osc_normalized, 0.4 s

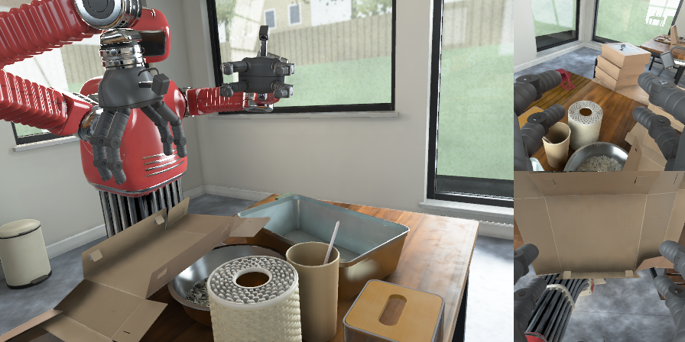R 447 -476 251, -2 11 -99, -24 -96 -11, 108, tips 18 -62 147, 18 62 147, -18 62 147, -18 -62 147. L 605 -368 362, 23 -97 -10, -97 -24 10, 68, tips 18 42 147, 18 -42 146, -18 -42 147, -18 42 147. Camera 842 -935 360, -38 89 -24, 92 38 -8

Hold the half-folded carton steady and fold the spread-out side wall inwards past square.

[0.009, 0.001, -0.128, 0.002, 0.014, 0.001, -0.72, 0.000, 0.000, 0.000, 0.000, 0.000, 0.000, 0.000, 0.000, 0.000, 0.000, 0.000, 0.000, 0.013, -0.006, -0.133, 0.000, 0.000, 0.000, -0.08, 0.000, 0.000, 0.000, 0.000, 0.000, 0.000, 0.000, 0.000, 0.000, 0.000, 0.000, 0.000]
